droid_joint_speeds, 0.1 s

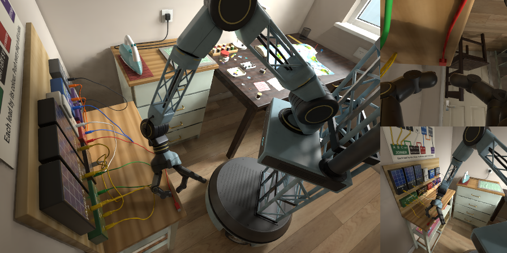R joints -20 49 12 111 -133 -51 -61, 433 433 783, -56 48 -67, -65 -76 -1, 18, tips 0 -22 158, 30 122 159, 0 20 160, -30 125 157. Torso joints 447. Base. Camera 335 702 1519, 18 -64 -75, -92 -37 10

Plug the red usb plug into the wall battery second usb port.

[-0.03, 0.08, 0.02, -0.02, 0.04, 0.07, -0.03, 0.88, 0.000, 0.000, 0.000, 0.000, 0.000, 0.000, 0.000, 0.000, 0.000, 0.000, 0.000, 0.000, 0.000, 0.000, 0.000, 0.00]
